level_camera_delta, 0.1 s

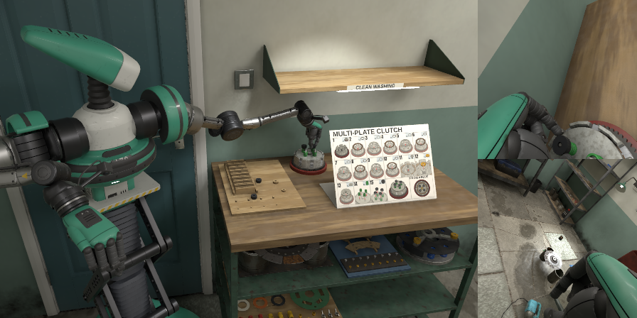R -252 523 567, 10 99 -9, 80 -13 -59, 5, tips 15 32 125, 16 61 126, 7 43 74, -10 40 66, -21 39 59. L 345 699 1559, -1 100 0, -64 -1 -77, 15, tips 15 -26 124, 15 -68 125, 6 -43 74, -10 -40 66, -21 -39 59. Base. Camera 801, 0 44 90, 100 0 0

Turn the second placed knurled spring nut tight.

R500500500500500500501t500500500i501500500m500500500r500500500l500500500 L500500501501474500501t500500500i500500500m500500500r500500499l500500499 B500500500
